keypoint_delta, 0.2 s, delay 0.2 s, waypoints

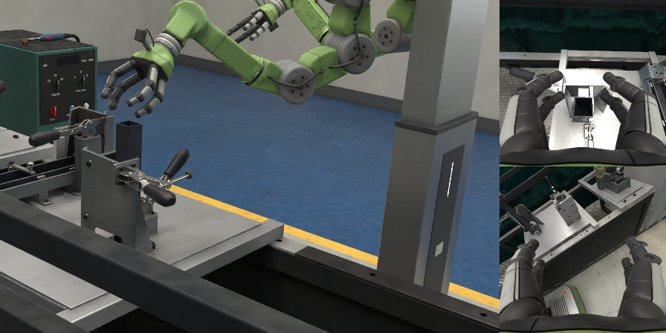R -9 338 2378, -68 53 -51, -41 30 86, 126, tips 18 -74 147, 18 74 147, -18 74 147, -18 -74 147. L -240 373 1529, -47 64 -60, -79 0 61, 60, tips 18 38 147, 18 -38 147, -18 -38 147, -18 39 147. Camera 1442, 2 31 95, 100 -7 0

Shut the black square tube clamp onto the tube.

R500500500501500500501500500 L510500450519500486481500514t500487500i500513500m500513500r500487500
